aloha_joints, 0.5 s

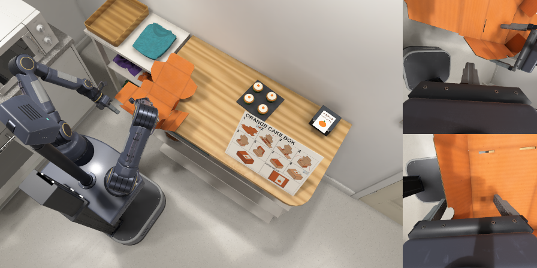R joints -19 49 4 107 -29 31 -42, 418 -15 14, 2 13 -99, 100 -1 2, 109. L joints 47 39 31 125 14 25 -28, 363 143 33, 9 -70 -71, 8 -70 70, 0. Torso joints 571. Base. Camera -42 -704 1671, 31 21 -93, 55 -83 0
[0.814, 0.679, 0.536, 2.177, 0.249, 0.438, -0.495, 0.00, -0.339, 0.847, 0.064, 1.871, -0.508, 0.547, -0.729, 0.99, 0.571, 0.000, 0.000, 0.000]

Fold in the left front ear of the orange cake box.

[0.807, 0.679, 0.536, 2.175, 0.250, 0.438, -0.489, 0.00, -0.324, 0.861, 0.073, 1.858, -0.499, 0.559, -0.743, 1.00, 0.570, 0.000, 0.000, 0.000]
